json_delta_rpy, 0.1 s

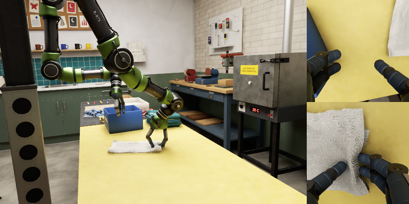R 444 -168 818, -6 4 -100, 85 -52 -7, 18, tips 0 -27 145, 12 9 147, -12 8 147. L 357 95 952, 10 -2 -99, -57 -82 -4, 53, tips 0 35 145, 12 -34 147, -12 -35 147. Base. Camera -110 -1109 1227, 49 86 -17, 86 -50 -4

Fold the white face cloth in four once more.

{"right": {"position": {"x": -0.5, "y": 0.0, "z": 0.0}, "grip": 0.12, "index": {"index_x": 0.0, "index_y": -1.3, "index_z": 0.1}, "middle": {"middle_x": 0.0, "middle_y": -1.5, "middle_z": 0.1}}, "left": {"grip": 0.41}}
